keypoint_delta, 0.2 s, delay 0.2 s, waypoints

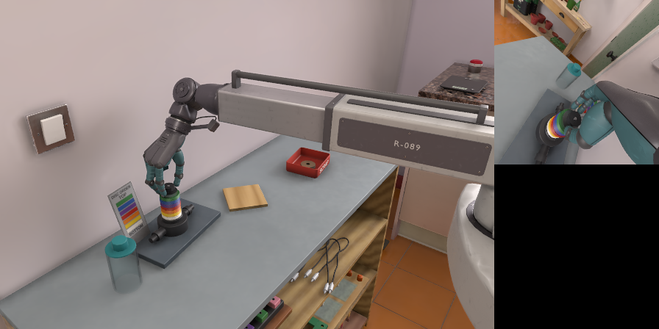R -197 530 851, 0 100 2, -63 1 -78, 34, tips 15 24 122, 24 72 123, 6 73 123, -9 31 78, -18 32 70. Base. Camera 1535, 0 48 87, 100 1 0

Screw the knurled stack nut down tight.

R499499501479500501521499496t499502499i500496500m500492500r500500499l501500500 B500500500
